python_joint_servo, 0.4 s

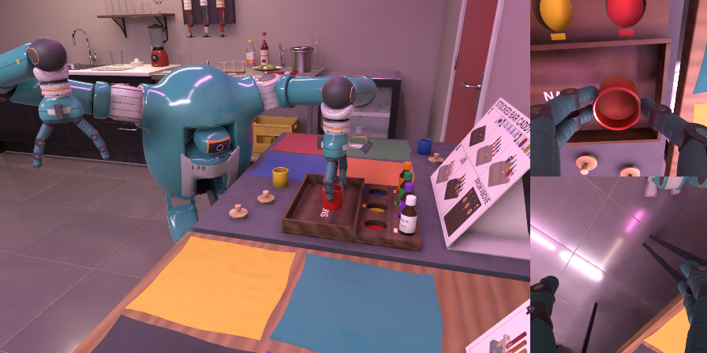R joints 127 119 -74 128 118 -103 -50, 328 -380 192, 0 0 -100, 0 100 0, 126, tips 0 -75 146, 12 74 147, -12 74 147. L joints 110 61 -65 86 -86 98 5, 577 195 98, 0 0 -100, 71 -71 0, 43, tips 0 30 145, 12 -30 146, -12 -30 147. Torso joints 376. Base. Camera 1298 -259 485, -86 33 -38, 37 93 -2
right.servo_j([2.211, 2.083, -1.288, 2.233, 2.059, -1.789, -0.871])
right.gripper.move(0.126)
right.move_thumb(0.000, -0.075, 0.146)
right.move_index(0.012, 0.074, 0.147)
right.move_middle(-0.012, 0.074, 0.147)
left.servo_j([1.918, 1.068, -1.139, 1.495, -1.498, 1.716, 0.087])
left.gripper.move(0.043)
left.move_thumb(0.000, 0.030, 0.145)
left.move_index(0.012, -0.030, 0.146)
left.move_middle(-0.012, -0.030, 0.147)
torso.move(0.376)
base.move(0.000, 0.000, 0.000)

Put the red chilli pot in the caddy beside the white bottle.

left.servo_j([1.924, 1.046, -1.151, 1.293, -1.533, 1.716, -0.096])
left.gripper.move(0.028)
left.move_thumb(0.000, 0.017, 0.142)
left.move_index(0.012, -0.020, 0.144)
left.move_middle(-0.012, -0.019, 0.145)
